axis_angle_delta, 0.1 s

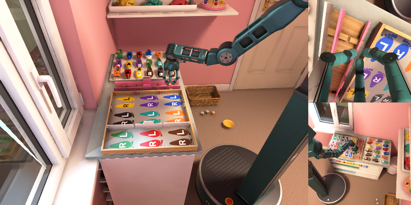R 522 214 79, 0 0 -100, -79 62 0, 14, tips 0 -15 152, 13 8 152, -13 8 153. Base. Camera -259 850 758, 64 -42 -65, -55 -83 -1

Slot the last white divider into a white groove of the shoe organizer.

position: 0.0 0.0 0.0; gripper: 1.5; thumb: 0.0 -0.1 0.0; index: 0.0 0.0 0.0; middle: 0.0 0.0 0.0
base: 0.2 0.0 0.1
